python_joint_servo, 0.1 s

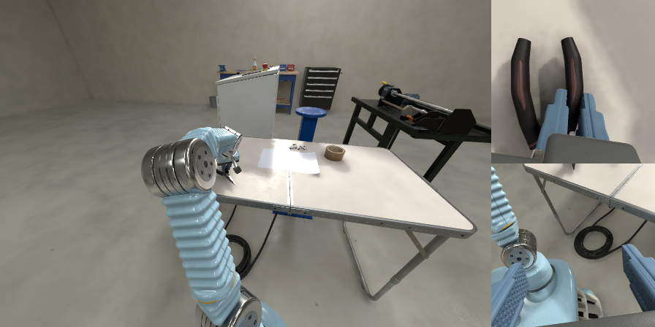R joints -46 -8 -21 97 33 82 114, 322 -39 967, -12 83 -55, 99 7 -11, 94. L joints 15 -4 -32 100 -39 45 45, 305 670 730, 12 49 -87, 97 -24 0, 15. Torso joints 248. Camera 21 75 1172, 47 70 -54, 83 -56 0
right.servo_j([-0.808, -0.135, -0.362, 1.685, 0.583, 1.431, 1.993])
right.gripper.move(0.094)
left.servo_j([0.262, -0.072, -0.565, 1.745, -0.680, 0.793, 0.787])
left.gripper.move(0.015)
torso.move(0.248)

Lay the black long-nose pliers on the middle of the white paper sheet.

left.servo_j([0.239, -0.067, -0.536, 1.666, -0.668, 0.883, 0.779])
left.gripper.move(0.000)
